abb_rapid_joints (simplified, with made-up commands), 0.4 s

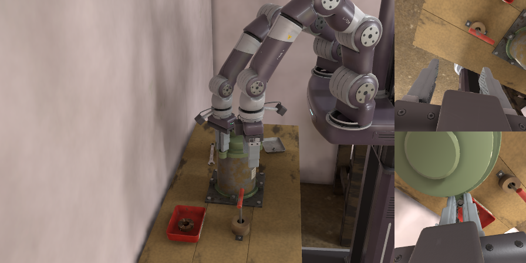R joints -36 45 23 71 0 41 168, 445 93 968, 0 0 -100, -75 66 0, 12. L joints 24 3 34 108 0 35 -12, 349 320 1075, -1 0 -100, 20 -98 0, 66. Torso joints 814. Base. Camera 355 1351 1728, 12 -87 -48, -99 -11 -5
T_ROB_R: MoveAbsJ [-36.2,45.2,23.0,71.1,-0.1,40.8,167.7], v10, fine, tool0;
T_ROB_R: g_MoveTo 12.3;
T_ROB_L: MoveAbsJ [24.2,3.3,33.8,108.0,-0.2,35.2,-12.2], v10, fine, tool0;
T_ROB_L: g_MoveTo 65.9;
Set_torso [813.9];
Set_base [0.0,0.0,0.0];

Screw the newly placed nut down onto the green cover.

T_ROB_R: MoveAbsJ [-36.3,45.1,23.1,71.2,-0.3,40.8,162.6], v10, fine, tool0;
T_ROB_R: g_MoveTo 22.3;
Set_base [0.1,-0.1,0.0];
